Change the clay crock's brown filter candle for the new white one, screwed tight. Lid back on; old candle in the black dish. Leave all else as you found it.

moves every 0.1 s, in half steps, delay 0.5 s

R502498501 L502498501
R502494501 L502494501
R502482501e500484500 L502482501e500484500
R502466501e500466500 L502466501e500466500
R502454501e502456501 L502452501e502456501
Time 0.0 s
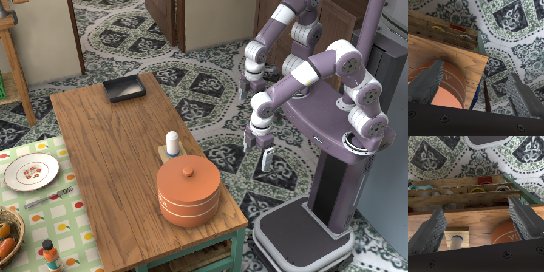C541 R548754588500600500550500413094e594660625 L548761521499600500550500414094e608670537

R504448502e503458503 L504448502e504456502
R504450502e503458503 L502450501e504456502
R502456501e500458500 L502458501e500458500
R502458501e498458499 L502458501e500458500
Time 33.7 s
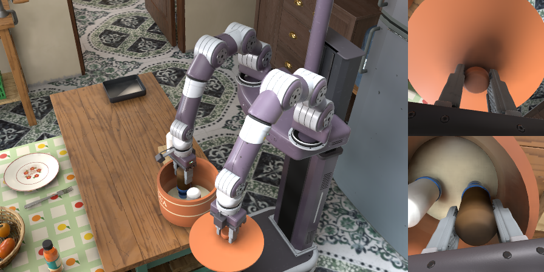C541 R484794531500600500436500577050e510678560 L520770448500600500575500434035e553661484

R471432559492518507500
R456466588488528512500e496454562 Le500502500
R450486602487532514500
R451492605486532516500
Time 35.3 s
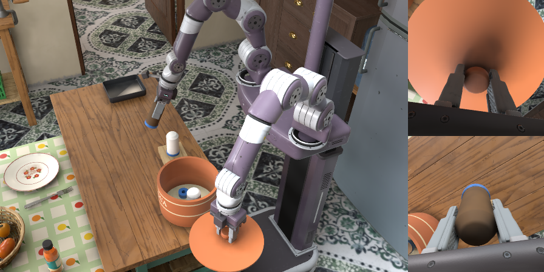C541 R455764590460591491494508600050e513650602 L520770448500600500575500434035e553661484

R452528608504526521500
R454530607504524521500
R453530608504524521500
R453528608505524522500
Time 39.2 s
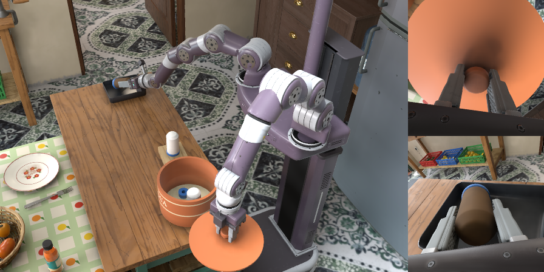C541 R407807705422539549558517579050e490732651 L520769448500600500575500434035e553661484

R502500501496500494500
hold
hold
hold
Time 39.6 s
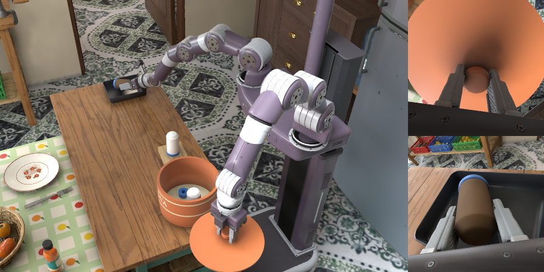C541 R409810703426549546560516578051e490730652 L521770448500600500575500434035e553661484

hold
hold
hold
R503486499
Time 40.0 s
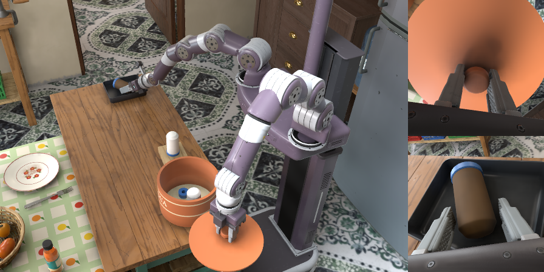C541 R411814703431557544561515578066e489729652 L520769448500600500575500434035e553661484

R505472498
R509454491499498497500
R514442480498498495500
R525434454495494491500
R538434430491492485503
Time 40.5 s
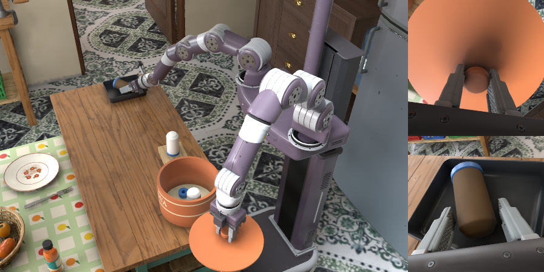C541 R411814703431558544561515578066e489729652 L520770448500600500575500434035e553661484

R547448409489490480500
R553466397488486477504
R557478394488486477500
R559482393488484477500
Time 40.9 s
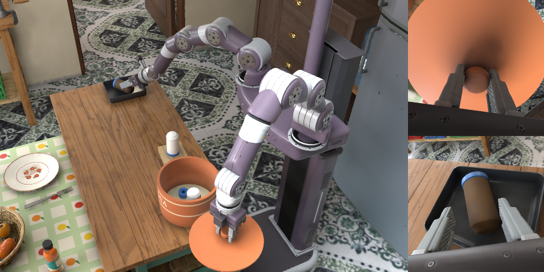C541 R412805700431559543561514578066e489718651 L520769448500600500575500434035e553661484

R560484391489482475500
R560484391490482474503
R560484391490480474500
R558482390492478474500
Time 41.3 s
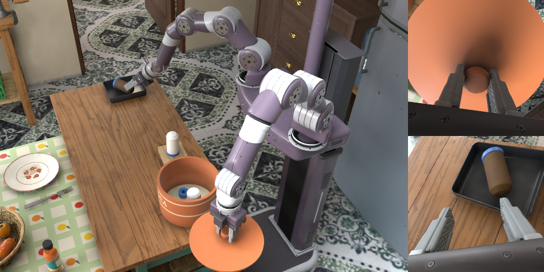C541 R422794679438571532556512582070e490696644 L520770448500600500575500434035e553661484

R561482389492478474500
R563482390493476473503
R562482392494474473500
R560482391494472473500e502462446 Le498498499
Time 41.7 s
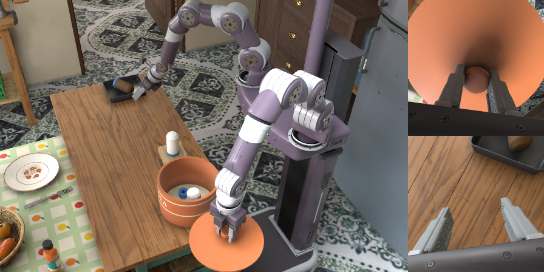C541 R434790655448583519547509588073e493682634 L520770448500600500575500434035e553661484

R552486405497474477500e485464450 Le498500499
R542488420498478479500
R539490428499480482503
R540488430501478483500
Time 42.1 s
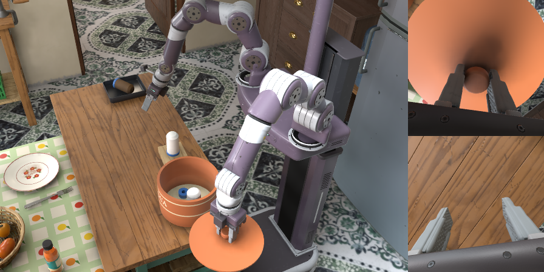C541 R447787632462592507533506594076e497672623 L520770448500600500575500434035e553661484

R541488433501478483500
R540488435500478485500
R539486432501476483500
R544486428502474481500
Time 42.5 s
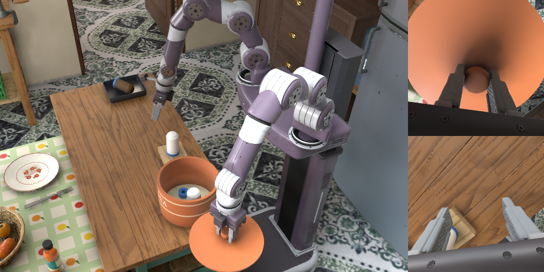C541 R456784613477597500516504599079e497664613 L520770448500600500575500434035e553661484

R540486435503476484500
R530490452501484487500
R519494471500490491500
hold
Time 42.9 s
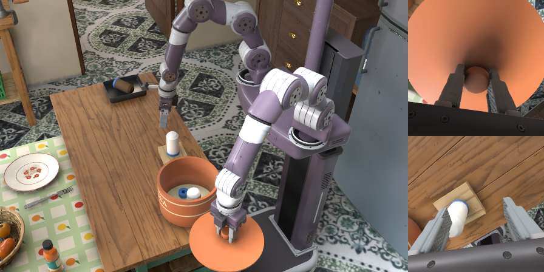C541 R464781598488599499500501600079e500661604 L521770448500600500575500434035e553661484

hold
hold
R501498503500500500500
R501500503
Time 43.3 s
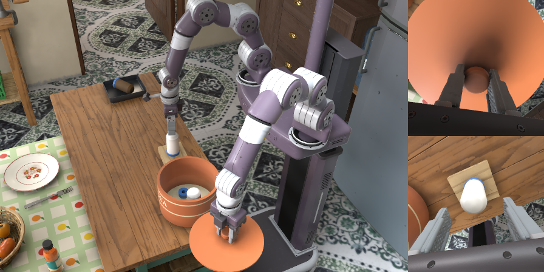C541 R471779585499600500485500599079e502660596 L521770448500600500575500434035e553661484

R503512503
R503528503500502500500
R502548505
R502562505
